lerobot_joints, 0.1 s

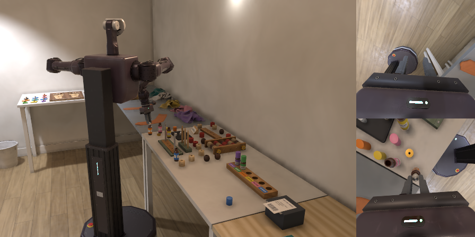R joints 93 -3 -126 83 -66 8 -85, 425 -15 101, -3 -20 -98, -99 15 0, 17. L joints 100 91 -114 122 -78 -7 10, 334 389 190, 0 0 -100, 94 -35 0, 40. Torso joints 839. Base. Camera -1463 -1118 809, 87 40 -30, 42 -91 0
{"right_j1.pos": 92.6, "right_j2.pos": -3.4, "right_j3.pos": -125.9, "right_j4.pos": 82.6, "right_j5.pos": -65.8, "right_j6.pos": 7.7, "right_j7.pos": -85.4, "right_grip.pos": 16, "left_j1.pos": 100.1, "left_j2.pos": 90.5, "left_j3.pos": -113.8, "left_j4.pos": 121.5, "left_j5.pos": -78.2, "left_j6.pos": -7.4, "left_j7.pos": 10.1, "left_grip.pos": 36, "t1.pos": 839.4, "forward.pos": 0.0, "left.pos": 0.0, "turn_left.pos": 0.0}

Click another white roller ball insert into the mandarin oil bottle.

{"right_j1.pos": 92.9, "right_j2.pos": 1.2, "right_j3.pos": -125.3, "right_j4.pos": 86.7, "right_j5.pos": -62.3, "right_j6.pos": 5.3, "right_j7.pos": -85.8, "right_grip.pos": 0, "left_j1.pos": 100.2, "left_j2.pos": 90.4, "left_j3.pos": -113.8, "left_j4.pos": 121.7, "left_j5.pos": -78.2, "left_j6.pos": -7.4, "left_j7.pos": 10.4, "left_grip.pos": 36, "t1.pos": 839.4, "forward.pos": 0.0, "left.pos": 0.1, "turn_left.pos": 0.0}
